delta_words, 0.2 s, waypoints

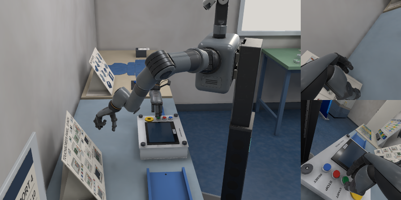R 49 815 1628, -1 100 0, 7 0 -100, 17, tips 17 28 124, 25 61 125, 6 63 125, -13 41 67. L -217 776 1396, 1 100 -1, 93 -1 -35, 57, tips 16 -10 124, 27 -83 125, 6 -83 125, -13 -40 66. Base. Camera 928, 0 41 91, 100 -1 0

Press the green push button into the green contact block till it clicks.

R down 13 close 17t500509500i499491500m500490500r500500499 L right 0 tipaway 0 open 1t500500500i500499500m500500500r500500500 B500500500
